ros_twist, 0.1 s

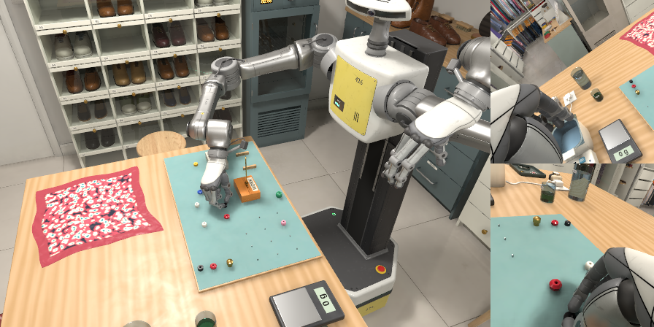R 645 111 21, -19 28 -94, 83 56 0, 0, tips 18 39 123, 19 64 125, 6 47 80, -11 43 71. L 398 546 416, 0 0 -100, -100 0 0, 104, tips 9 10 133, 25 -112 135, 6 -113 135, -11 -113 131. Base. Camera 933 949 888, -31 -72 -62, -92 40 -1

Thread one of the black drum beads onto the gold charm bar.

right_twist: {linear: {x: 0.000, y: 0.000, z: 0.000}, angular: {x: 0.00, y: 0.00, z: 0.00}}
right_gripper: {position: 0.000}
right_thumb: {thumb_x: -0.002, thumb_y: 0.016, thumb_z: -0.014}
right_index: {index_x: 0.002, index_y: -0.022, index_z: -0.017}
right_middle: {middle_x: 0.000, middle_y: -0.001, middle_z: -0.021}
right_ring: {ring_x: 0.000, ring_y: 0.005, ring_z: -0.021}
left_twist: {linear: {x: 0.000, y: 0.000, z: 0.000}, angular: {x: 0.00, y: 0.00, z: 0.00}}
left_gripper: {position: 0.104}
left_thumb: {thumb_x: 0.000, thumb_y: 0.000, thumb_z: 0.000}
left_index: {index_x: 0.000, index_y: 0.000, index_z: 0.000}
left_middle: {middle_x: 0.000, middle_y: 0.000, middle_z: 0.000}
left_ring: {ring_x: 0.000, ring_y: 0.000, ring_z: 0.000}
cmd_vel: {linear: {x: 0.000, y: 0.000}, angular: {z: 0.00}}
